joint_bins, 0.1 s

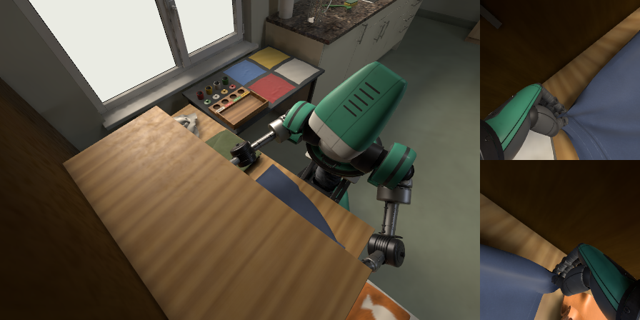R joints 97 22 -42 51 39 -77 17, 798 -241 81, -1 1 -100, 100 -5 -1, 0, tips 17 36 124, 22 50 125, 5 47 125, -13 47 121, -28 49 109. L joints 81 25 -32 83 34 -90 23, 718 185 75, 0 -1 -100, -100 4 0, 0, tips 15 -33 124, 22 -50 125, 4 -47 125, -12 -47 122, -28 -49 110. Torso joints 86. Base. Camera 813 94 949, -41 -41 -81, -65 76 -6

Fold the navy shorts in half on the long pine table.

125 125 127 120 128 134 126 0 128 128 128 128 128 128 128 128 128 128 128 128 128 128 128 123 127 126 124 127 134 127 0 128 128 128 128 128 128 128 128 128 128 128 128 128 128 128 134 128 128 128
